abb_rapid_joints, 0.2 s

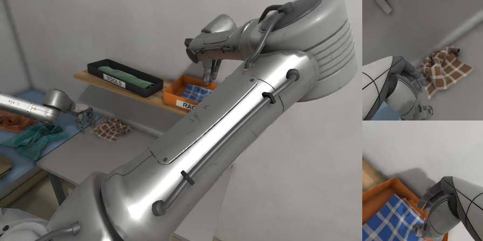R joints 124 57 -120 93 90 -38 54, 786 -197 453, 12 0 -99, 98 18 11, 34, tips 14 26 134, 25 76 136, 6 76 135, -11 76 131. L joints 54 69 -81 106 29 -46 79, 679 336 83, 5 0 -100, -100 0 -5, 42, tips 14 -22 134, 25 -80 135, 6 -80 135, -12 -80 131. Torso joints 761. Base. Camera 62 -352 752, 78 25 -57, 38 -91 13
T_ROB_R: MoveAbsJ [123.7,57.3,-119.9,93.3,90.4,-38.0,54.1], vmax, fine, tool0;
T_ROB_R: g_MoveTo 33.7;
T_ROB_R: Set_thumb [14.5,25.8,134.3];
T_ROB_R: Set_index [24.7,75.5,135.7];
T_ROB_R: Set_middle [6.4,75.9,135.4];
T_ROB_R: Set_ring [-11.4,76.0,131.3];
T_ROB_L: MoveAbsJ [53.7,68.7,-80.7,105.8,28.8,-46.0,78.8], vmax, fine, tool0;
T_ROB_L: g_MoveTo 42.2;
T_ROB_L: Set_thumb [13.8,-21.5,133.8];
T_ROB_L: Set_index [24.8,-80.0,135.4];
T_ROB_L: Set_middle [6.5,-79.8,135.0];
T_ROB_L: Set_ring [-11.7,-80.4,131.2];
Set_torso [761.2];
Set_base [0.0,0.0,0.0];

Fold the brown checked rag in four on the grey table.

T_ROB_R: MoveAbsJ [124.1,58.5,-118.2,92.5,96.0,-38.3,45.4], vmax, fine, tool0;
T_ROB_R: g_MoveTo 33.6;
T_ROB_R: Set_thumb [14.3,25.9,134.3];
T_ROB_R: Set_index [24.4,76.2,135.6];
T_ROB_R: Set_middle [6.4,76.0,135.4];
T_ROB_R: Set_ring [-11.4,76.0,131.2];
T_ROB_L: MoveAbsJ [53.8,68.8,-80.7,105.8,28.9,-46.1,78.8], vmax, fine, tool0;
T_ROB_L: Set_thumb [13.8,-21.6,133.8];
T_ROB_L: Set_index [24.9,-80.1,134.7];
T_ROB_L: Set_middle [6.4,-80.3,134.7];
T_ROB_L: Set_ring [-11.6,-80.5,131.1];
